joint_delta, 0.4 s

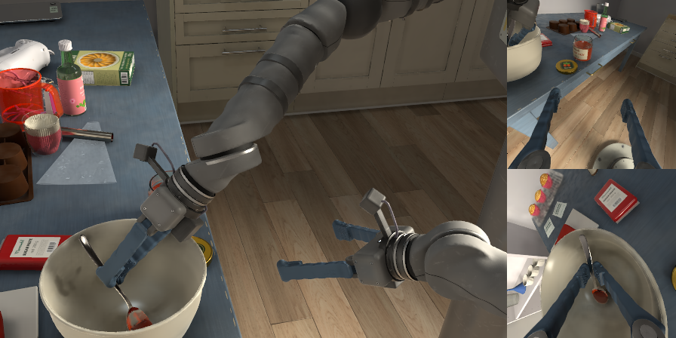R joints 79 -22 -118 36 -130 48 -78, 714 216 87, 64 20 -74, -33 -80 -50, 7. L joints -14 50 -24 131 -153 35 -10, 411 142 74, 62 -61 -50, -70 -71 0, 124. Camera 550 833 694, -4 -83 -56, -100 2 5

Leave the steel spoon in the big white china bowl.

R499500500499500500500518
